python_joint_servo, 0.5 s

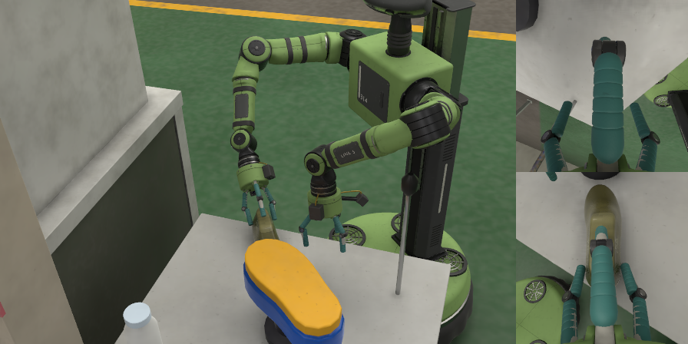R joints 99 17 -132 87 -152 -15 -142, 529 96 721, 15 83 -54, 92 9 39, 64. L joints -51 138 34 118 95 -67 69, 428 285 737, 4 25 -97, 14 -96 -25, 102. Torso joints 523. Camera 1003 1284 1839, -29 -74 -60, -91 41 -6
right.servo_j([1.731, 0.289, -2.296, 1.517, -2.650, -0.258, -2.484])
right.gripper.move(0.064)
left.servo_j([-0.886, 2.401, 0.597, 2.053, 1.663, -1.163, 1.211])
left.gripper.move(0.102)
torso.move(0.523)

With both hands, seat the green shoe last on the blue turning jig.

right.servo_j([1.741, 0.179, -2.384, 1.345, -2.786, -0.688, -2.508])
right.gripper.move(0.055)
